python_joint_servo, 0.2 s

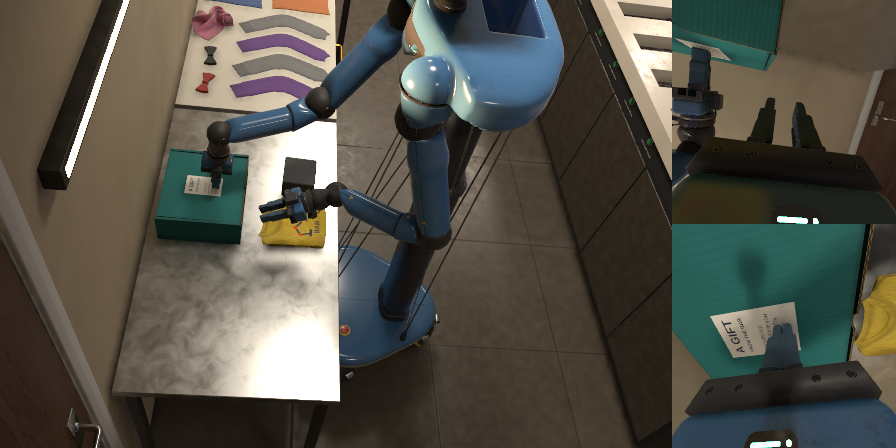R joints -23 33 55 -2 -85 -67, 594 -1 120, 7 0 -100, -100 -1 -7, 1. L joints -33 -29 112 -68 -43 79, 430 159 189, 93 16 -34, -17 99 0, 26. Torso joints 813. Base. Camera 399 1313 1653, -10 -61 -79, -99 -1 13
right.servo_j([-0.408, 0.570, 0.966, -0.029, -1.475, -1.175])
right.gripper.move(0.001)
left.servo_j([-0.574, -0.498, 1.948, -1.193, -0.755, 1.376])
left.gripper.move(0.026)
torso.move(0.813)
base.move(0.000, 0.000, 0.000)

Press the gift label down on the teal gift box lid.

right.servo_j([-0.408, 0.571, 0.963, -0.029, -1.472, -1.175])
right.gripper.move(0.005)
